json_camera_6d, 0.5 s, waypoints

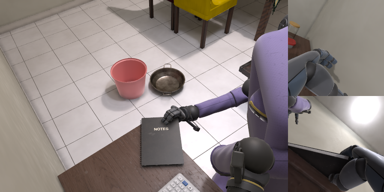R 88 111 990, -78 50 -38, -8 -68 -73, 7, tips 17 33 105, 26 55 106, 7 55 106. L 104 262 389, -85 51 -10, -47 -67 58, 83, tips 17 11 104, 26 -92 107, 7 -92 107. Camera 1608, -6 -68 -73
{"right": {"position": [0.088, 0.111, 0.990], "rotation": [0.625, 0.538, -0.566, -0.078, -0.678, -0.731], "gripper": 0.007, "thumb": [0.017, 0.033, 0.105], "index": [0.026, 0.055, 0.106], "middle": [0.007, 0.055, 0.106]}, "left": {"position": [0.104, 0.262, 0.389], "rotation": [-0.230, -0.542, -0.808, -0.468, -0.666, 0.580], "gripper": 0.083, "thumb": [0.017, 0.011, 0.104], "index": [0.026, -0.092, 0.107], "middle": [0.007, -0.092, 0.107]}}

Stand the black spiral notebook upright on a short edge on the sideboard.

{"right": {"position": [0.085, 0.091, 0.963], "rotation": [0.634, 0.626, -0.453, -0.073, -0.535, -0.842], "gripper": 0.000, "thumb": [0.021, 0.062, 0.088], "index": [0.026, 0.034, 0.095], "middle": [0.007, 0.044, 0.101]}, "left": {"position": [0.104, 0.262, 0.389], "rotation": [-0.230, -0.541, -0.809, -0.468, -0.667, 0.580], "gripper": 0.083, "thumb": [0.017, 0.011, 0.104], "index": [0.026, -0.092, 0.107], "middle": [0.007, -0.092, 0.107]}}
